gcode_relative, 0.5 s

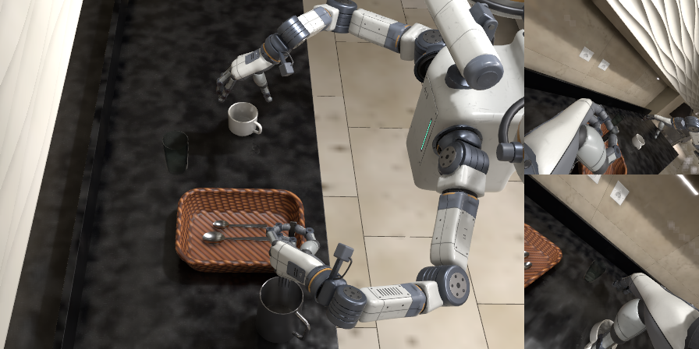R 512 -142 211, 0 0 -100, 100 0 0, 96, tips 15 -12 123, 21 106 124, 4 106 125, -13 107 122, -28 104 102. L 428 335 315, -11 -96 -26, -99 11 0, 1, tips 18 -35 106, 19 -57 108, 6 -44 63, -10 -43 55, -22 -42 51. Camera 578 1192 1457, -6 -65 -75, -100 3 6

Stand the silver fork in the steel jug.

T1 G91 G1 X0.0 Y-0.1 Z0.0
T2 G91 G1 X2.9 Y-7.4 Z-75.9 A4.5 B0.6 C0.5 S0.0
T2 M100 (middle) 0.0 -1.0 0.1
